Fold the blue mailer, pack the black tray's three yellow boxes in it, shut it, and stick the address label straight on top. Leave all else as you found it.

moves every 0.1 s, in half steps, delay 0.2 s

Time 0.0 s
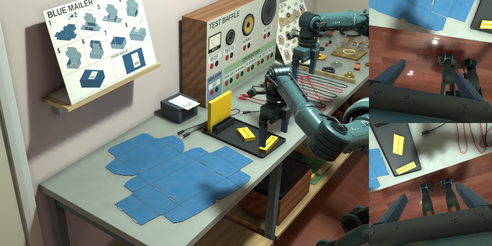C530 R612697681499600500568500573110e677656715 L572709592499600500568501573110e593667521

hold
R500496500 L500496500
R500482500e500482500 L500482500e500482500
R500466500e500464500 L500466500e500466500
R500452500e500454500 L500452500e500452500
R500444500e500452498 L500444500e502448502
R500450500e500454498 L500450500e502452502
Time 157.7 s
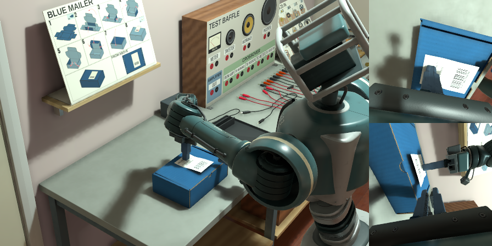C530 R534733615420513559489401508023e616714643 L501744616500600501580501441000e500665546

R529480594493500490540e585418538 L521486482
R525480588491500489540 L532476474
R515484567493500492535 L542478467
R509490545496500494500 L547492462
R504496522 L536506473
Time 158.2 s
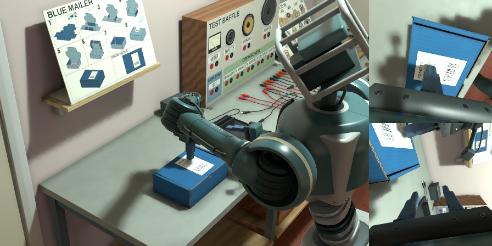C530 R541729636421523558482403514068e637695652 L508741610499600500580500441007e498660543

L521516486
R500502500 L508524495
L502526498
L500524500e502510504
L500522500e504506506
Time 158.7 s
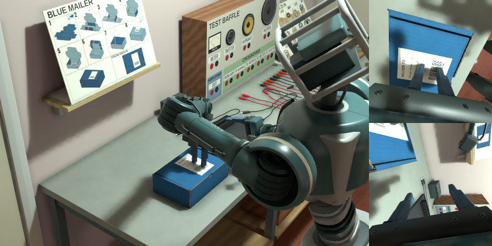C530 R541728638422524558481403514080e639693652 L512745608500600500580500441028e497660542

L500524500
L500520500498500498523
L500506498
L498486496498500498540
L482454479498492498540
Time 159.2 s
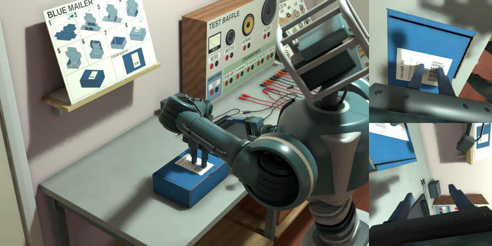C530 R541728638422524558481403514080e639693652 L513745608499600501580501441040e497659542

L469428460500482498500
L453426437500472500500e467438432
L444440422498466500500e466442420
L440446416498464500500e465452412
L439448414498464500500e469458408
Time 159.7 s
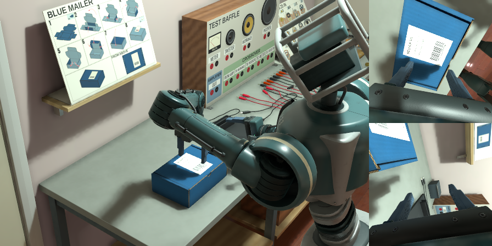C530 R541728638422524558481403514080e639693652 L503730596500600501590500456080e490647528

L440448416500464500500e477460407
L442450420500466500500e483468411
L455462437498472500500e491478432
L471474458498482500500
L487488481
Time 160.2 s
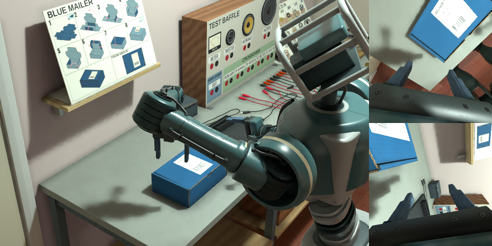C530 R541728638422524558481403514080e639693652 L489717576500600500599500485080e484639505

L496496494500498500500
hold
hold
hold
hold
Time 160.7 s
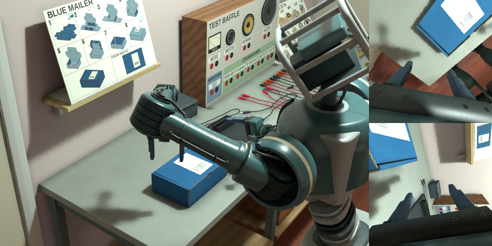C530 R541728638422524558481403514080e639693652 L487716573500600500599500488080e484638503

hold
hold
hold
hold
hold
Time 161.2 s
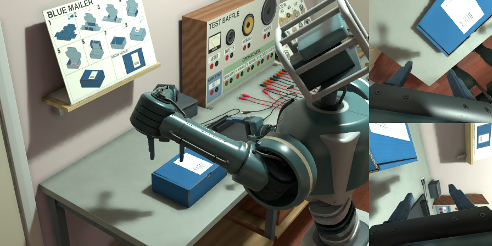C530 R541728638422524558481403514080e639693652 L487716573500600500599500488080e484638503

done
